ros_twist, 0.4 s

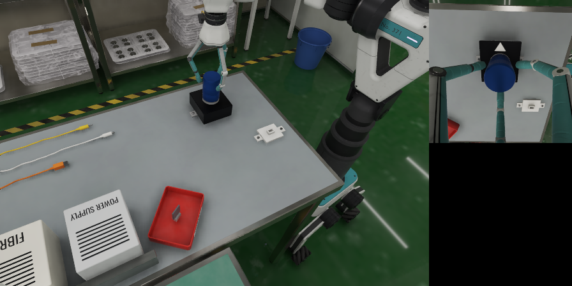R 450 -323 130, 0 0 -100, -80 60 0, 67, tips 0 -39 200, 35 20 199, -34 20 199. Base. Camera 900 269 729, -40 -49 -78, -81 58 5

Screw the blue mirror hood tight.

twist: {linear: {x: 0.000, y: 0.000, z: 0.000}, angular: {x: 0.00, y: 0.00, z: 0.00}}
gripper: {position: 0.052}
thumb: {thumb_x: 0.000, thumb_y: 0.010, thumb_z: -0.001}
index: {index_x: -0.013, index_y: -0.006, index_z: 0.000}
middle: {middle_x: 0.013, middle_y: -0.007, middle_z: 0.000}
cmd_vel: {linear: {x: 0.000, y: 0.000}, angular: {z: 0.000}}
